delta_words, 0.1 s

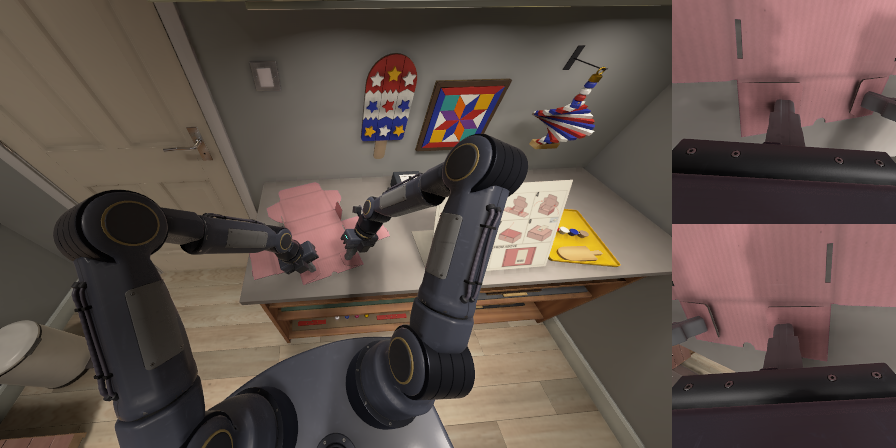R 44 679 421, -35 93 -13, 87 37 33, 0. L -82 679 373, 35 93 13, 87 -37 33, 0. Base. Head -18 50. Camera 701, 0 77 64, 100 0 0

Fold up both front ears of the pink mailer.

R up 9 ccw 2 open 40 L up 9 tipaway 1 cw 2 open 40 B500500500 E500500
